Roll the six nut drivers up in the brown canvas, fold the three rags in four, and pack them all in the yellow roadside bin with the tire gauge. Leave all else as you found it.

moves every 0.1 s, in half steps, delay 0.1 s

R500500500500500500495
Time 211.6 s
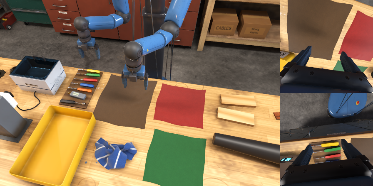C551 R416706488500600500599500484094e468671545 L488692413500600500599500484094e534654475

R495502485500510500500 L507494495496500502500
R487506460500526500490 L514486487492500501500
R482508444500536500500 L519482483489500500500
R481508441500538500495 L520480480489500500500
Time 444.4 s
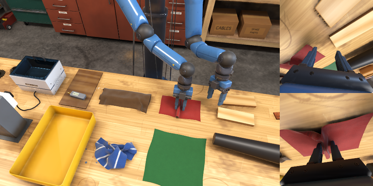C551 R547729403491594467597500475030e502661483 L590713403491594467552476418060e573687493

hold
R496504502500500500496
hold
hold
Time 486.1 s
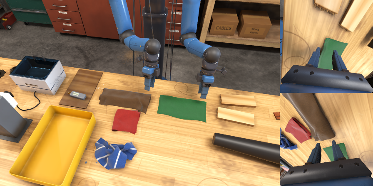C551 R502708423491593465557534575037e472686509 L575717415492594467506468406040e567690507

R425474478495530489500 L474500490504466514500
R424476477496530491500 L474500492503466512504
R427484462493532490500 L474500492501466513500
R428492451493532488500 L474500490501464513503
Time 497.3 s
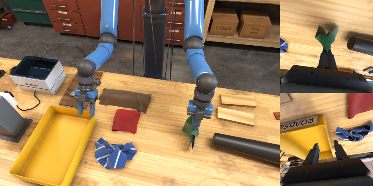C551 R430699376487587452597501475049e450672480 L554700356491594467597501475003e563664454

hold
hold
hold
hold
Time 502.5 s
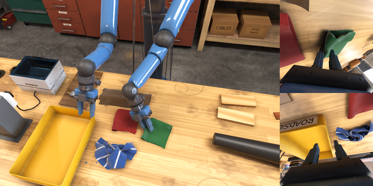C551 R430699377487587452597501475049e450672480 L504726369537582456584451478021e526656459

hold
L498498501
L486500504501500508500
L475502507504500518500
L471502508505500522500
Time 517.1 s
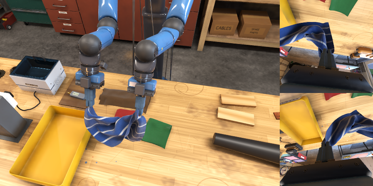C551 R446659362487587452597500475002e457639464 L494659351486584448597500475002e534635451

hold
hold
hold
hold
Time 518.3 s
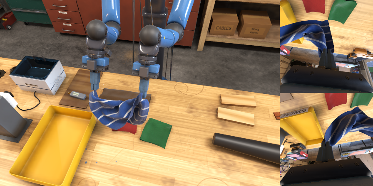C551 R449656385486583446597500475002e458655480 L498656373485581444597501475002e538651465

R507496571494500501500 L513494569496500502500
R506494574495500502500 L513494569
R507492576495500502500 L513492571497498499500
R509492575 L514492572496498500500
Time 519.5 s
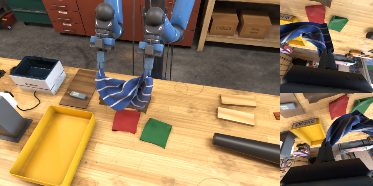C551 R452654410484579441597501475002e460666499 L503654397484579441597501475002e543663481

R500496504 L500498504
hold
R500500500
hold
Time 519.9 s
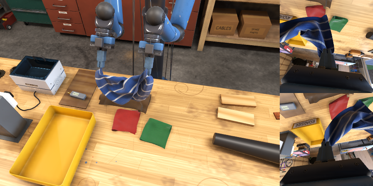C551 R452654410484579441597500475002e460666499 L503654397484579441597501475002e543663481

L500498500
hold
hold
hold
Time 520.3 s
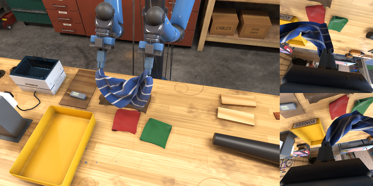C551 R452654410484579441597500475002e460666499 L503654397484579441597501475002e543663481

hold
hold
hold
hold
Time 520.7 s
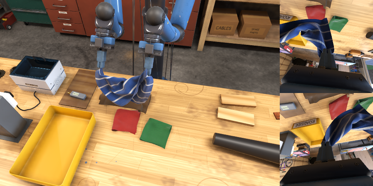C551 R452654410484579441597500475002e460666499 L503654397484579441597501475002e543663481

hold
hold
hold
hold
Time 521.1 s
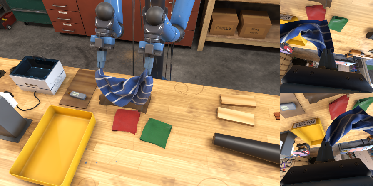C551 R452654410484579441597500475002e460666499 L503654397484579441597501475002e543663481

hold
hold
R500494500e499494503 L500494500e501494502
R501480502e499482503 L500482500e501480502
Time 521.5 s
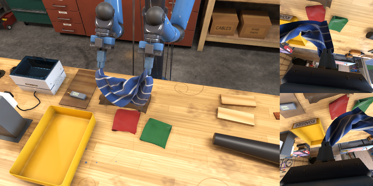C551 R452653410484579441597500475002e460666499 L503653397484579441597501475002e543662481

R501466502e499468503 L501466502e501466502
R501460502e499460503 L501460502e501460502
R500464500e499464503 L501464502e501464502
R500478500e499478503 L500478500e500478500
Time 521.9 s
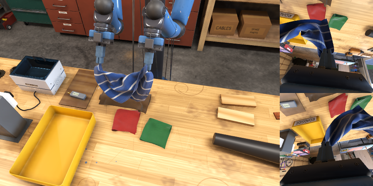C551 R452646410484579441597500475002e460658499 L503646397484579441597501475002e543654481

hold
R500500500
L500500500
hold
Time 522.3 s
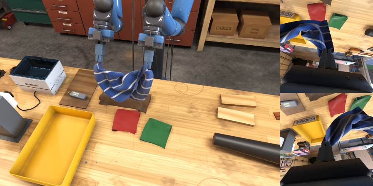C551 R452645410484579441597500475002e460657499 L503645397484579441597501475002e543653481

hold
hold
hold
hold
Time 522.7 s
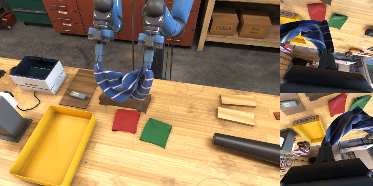C551 R452645410484579441597500475002e460657499 L503645397484579441597501475002e543653481

hold
hold
hold
hold
hold
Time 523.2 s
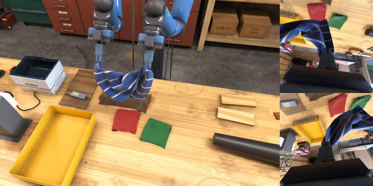C551 R452645410484579441597500475002e460657499 L503645397484579441597501475002e543653481

hold
hold
hold
hold
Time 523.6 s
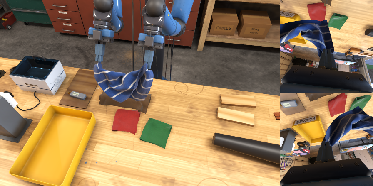C551 R452645410484579441597500475002e460657499 L503645397484579441597501475002e543653481

hold
R506486499496500500500 L491522504498500501500
R512474497494500501500 L482546508494500501500
R512468497495500502500 L480556509494500501500
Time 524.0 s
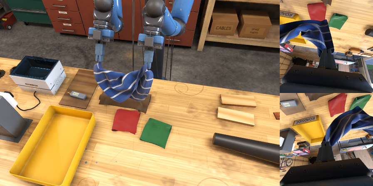C551 R452643410484578439597500475002e460657498 L502648397484578440597500475002e544655485

R512468497495500502500 L480554509495500502500
R512468497494500501500 L480554509495500502500
R514470496 L480554509494500501500
R514470496496498502500 L484550509495500502500
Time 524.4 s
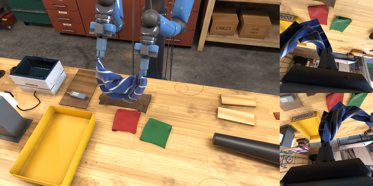C551 R455636409483575436597500474002e462655495 L497661399484575436597500475002e547659493

R512472497495500502500 L490546507495500502500
R506482499 L493544505495500502500
L492544508496500502500
L492544508496500500500
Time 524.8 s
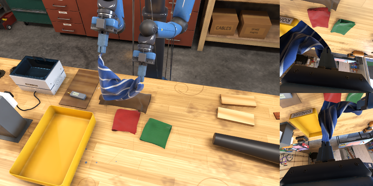C551 R457632408482573435597500474002e463654493 L495671401482573433597501475002e550661498

L492542506496500500540
L495524504496500502540
L499508503498500501540
L500498500500500500540
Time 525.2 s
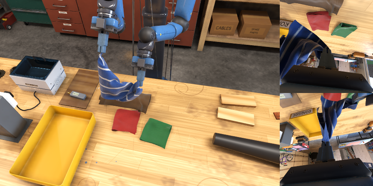C551 R457632408482573434597500474002e463654493 L494678402482571431597500475011e552662501

L500498500500500500527
hold
hold
hold
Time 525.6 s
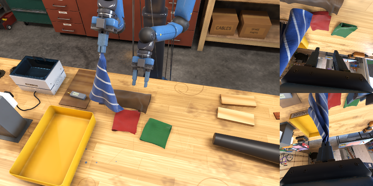C551 R457632408482573435597500474002e463654493 L494678402482571431597500475045e552662501

hold
hold
hold
hold
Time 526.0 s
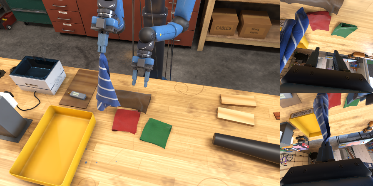C551 R457632408482573435597500474002e463654493 L493678402482571431597500475045e552662501

L503500503
L514504518
L527508532500500500503
L535512539
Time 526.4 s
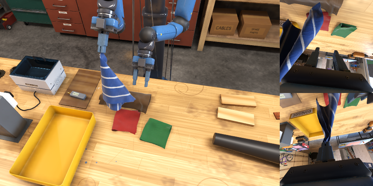C551 R457632408482574435597500474002e463654493 L496679404482571431597500475045e555663505

L535510539
L535510539
L534512538
L534512538
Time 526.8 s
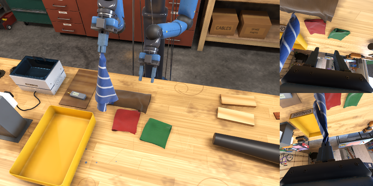C551 R457632409482573434597500474002e463654493 L503681413482570431597500475048e562664514

L531510535
L519506522
L508502508500500500503
hold
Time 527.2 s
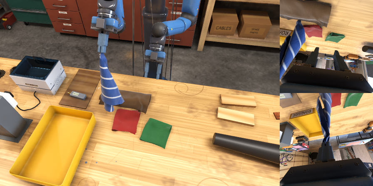C551 R457632409482573434597500474002e463654493 L509683419482570431597500475048e566664519

hold
hold
hold
hold
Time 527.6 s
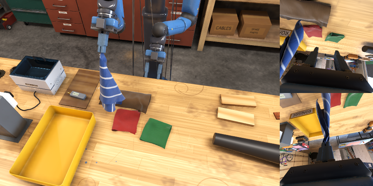C551 R457632408482573435597500474002e463654493 L509683418482571431597500475051e566664519

hold
hold
L499500498
hold
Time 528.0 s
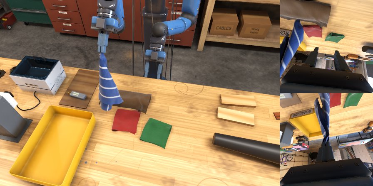C551 R457632409482573434597500474002e463654493 L509683418482571431597500475051e566664519

hold
L500500500
hold
hold
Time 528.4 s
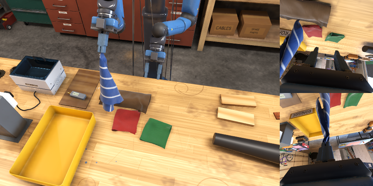C551 R457632408482573435597500474002e463654493 L509683418482571431597500475051e566664519

hold
hold
hold
hold
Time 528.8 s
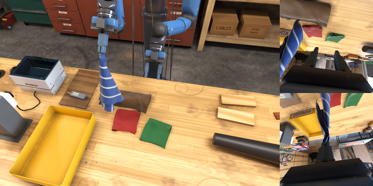C551 R457632408482573434597500474002e463654493 L509683418482571431597500475051e566664519

hold
hold
hold
hold
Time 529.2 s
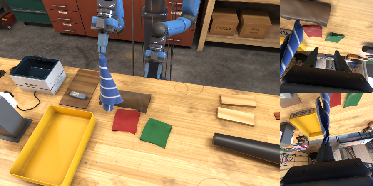C551 R457632408482573435597500474002e463654493 L509683418482571431597500475051e566664519

hold
hold
hold
hold
